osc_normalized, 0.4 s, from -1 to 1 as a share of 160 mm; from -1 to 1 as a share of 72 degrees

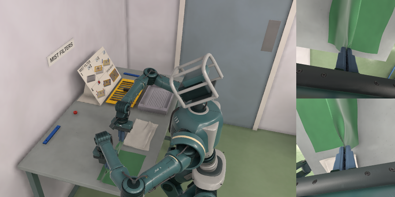R 417 64 115, 2 11 -99, 100 -3 1, 3. L 415 263 109, -1 -11 -99, -100 3 0, 3. Base. Camera -14 1104 1171, 22 -79 -57, -96 -28 2

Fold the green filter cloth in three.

[-0.398, 0.020, -0.265, -0.001, -0.005, 0.000, 1.00, -0.406, 0.011, -0.254, 0.000, 0.000, 0.000, 1.00, 0.000, 0.000, 0.000]
